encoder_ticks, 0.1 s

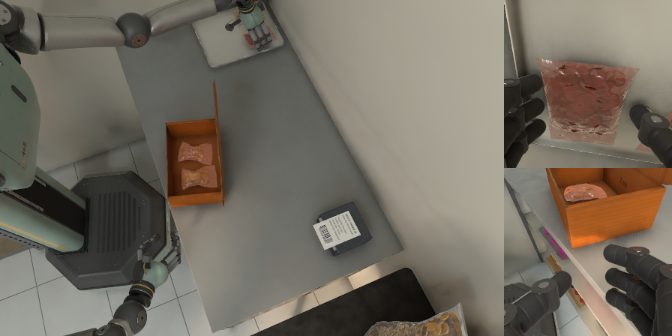R joints -23 53 16 115 -64 22 116, 398 -243 842, 29 85 -43, 95 -30 4, 30, tips 0 -24 144, 23 23 146, 0 23 146, -23 23 146. L joints 55 17 18 37 2 -79 -96, 746 494 785, 25 2 -97, -34 94 -6, 77, tips 0 48 145, 23 -48 147, 0 -47 147, -23 -47 146. Torso joints 677. Base. Camera 617 -489 1929, 4 37 -93, 99 -11 0
1784,2647,2233,3361,1320,2294,3367,30,0,-24,144,23,23,146,0,23,146,-23,23,146,2668,2238,2248,2467,2066,1147,960,77,0,48,145,23,-48,147,0,-47,147,-23,-47,146,677,0,0,2048

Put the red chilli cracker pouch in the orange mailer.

1785,2646,2231,3361,1320,2293,3366,30,0,-24,144,23,23,146,0,23,146,-23,23,146,2665,2237,2250,2466,2065,1151,959,79,0,50,145,23,-48,147,0,-47,147,-23,-47,147,677,0,0,2048
